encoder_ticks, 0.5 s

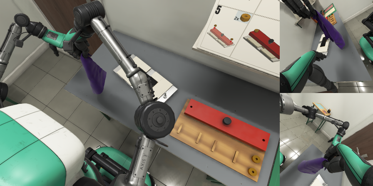R joints 116 -5 -63 62 106 -85 -25, 461 193 309, 1 0 -100, -14 99 0, 0, tips 16 43 123, 21 55 125, 4 52 125, -12 48 122, -28 51 109. L joints 55 75 -16 92 111 -95 -54, 480 394 173, 0 1 -100, -35 94 0, 96, tips 15 12 123, 21 -104 125, 4 -106 126, -13 -107 121, -28 -104 102. Torso joints 152. Base. Camera 250 -245 783, 33 31 -89, 52 -85 -10
3369,1994,1326,2757,3249,1086,1758,0,16,43,123,21,55,125,4,52,125,-12,48,122,-28,51,109,2668,2905,1865,3095,3309,968,1430,96,15,12,123,21,-104,125,4,-106,126,-13,-107,121,-28,-104,102,152,0,0,2048

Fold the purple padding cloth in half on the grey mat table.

3407,2007,1277,2745,3356,1067,1589,0,17,56,118,20,45,121,4,48,123,-12,49,122,-27,51,109,2655,2890,1853,3124,3319,1031,1604,73,15,-5,124,21,-92,126,4,-90,126,-13,-88,121,-27,-92,108,151,0,0,2048
